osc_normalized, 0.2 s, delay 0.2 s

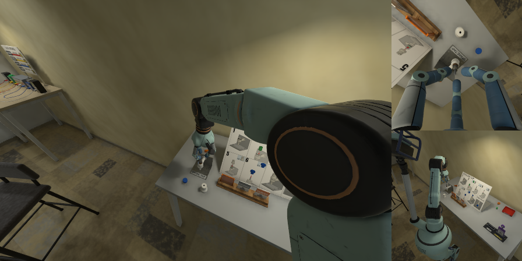R 452 253 186, -1 0 -100, 6 100 0, 22, tips 0 -20 146, 16 9 145, -16 9 145. Base. Camera 57 223 666, 76 11 -65, 15 -99 0

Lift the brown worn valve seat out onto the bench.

[0.021, 0.004, -0.051, 0.000, -0.006, 0.016, 0.61, 0.000, 0.000, 0.000, 0.000, 0.000, 0.000, 0.000, 0.000, 0.000, 0.000, 0.000, 0.000]
